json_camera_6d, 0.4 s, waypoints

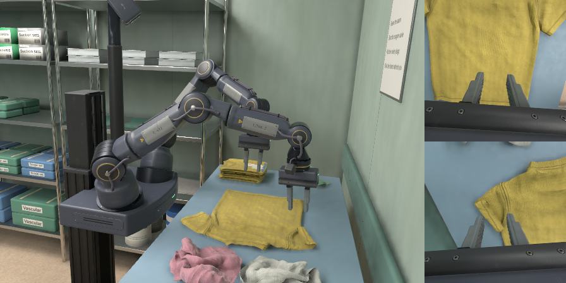R 262 198 1075, 4 98 22, -91 -5 41, 36. L 148 97 1305, -8 99 10, -96 -10 26, 36. Base. Camera 1409, 3 -97 -24
{"right": {"position": [0.262, 0.198, 1.075], "rotation": [-0.407, 0.215, -0.888, -0.912, -0.052, 0.406], "gripper": 0.036}, "left": {"position": [0.148, 0.097, 1.305], "rotation": [-0.269, 0.079, -0.960, -0.960, -0.100, 0.261], "gripper": 0.036}, "base": [0.000, 0.000, 0.000]}

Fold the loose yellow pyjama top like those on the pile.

{"right": {"position": [0.273, 0.198, 1.081], "rotation": [-0.413, 0.205, -0.888, -0.909, -0.038, 0.414], "gripper": 0.036}, "left": {"position": [0.236, 0.083, 1.385], "rotation": [-0.275, 0.140, -0.951, -0.960, -0.095, 0.264], "gripper": 0.036}, "base": [0.000, 0.000, 0.000]}
